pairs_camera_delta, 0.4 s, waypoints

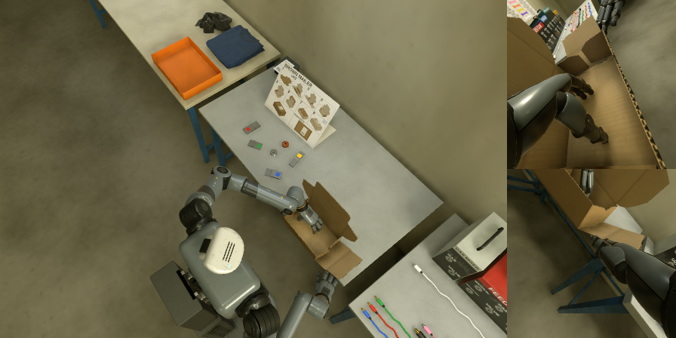R 308 562 1536, 4 49 87, 55 -74 39, 27, tips 58 103 74, 33 141 98, 6 152 102, -22 145 97. L 270 281 1677, 4 47 88, -79 -53 32, 83, tips 17 3 124, 28 -96 125, 6 -97 124, -17 -97 121. Base. Camera 2438, -3 -47 -88

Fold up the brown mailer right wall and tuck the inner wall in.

R: position x=+32 y=-37 z=-37 rotation rx=-0.4 ry=-10.5 rz=-19.5 grip=+2 index index_x=+0 index_y=+4 index_z=-4 middle middle_x=+0 middle_y=+1 middle_z=+0 ring ring_x=+0 ring_y=+0 ring_z=+0 | L: position x=-2 y=+3 z=+6 rotation rx=+0.1 ry=-0.6 rz=+0.6 grip=+1 thumb thumb_x=+0 thumb_y=+1 thumb_z=+0 index index_x=+0 index_y=+1 index_z=+0 middle middle_x=+0 middle_y=-1 middle_z=+1 ring ring_x=+0 ring_y=+0 ring_z=+0 | base forward=+0 left=+0 turn_left=+0.0
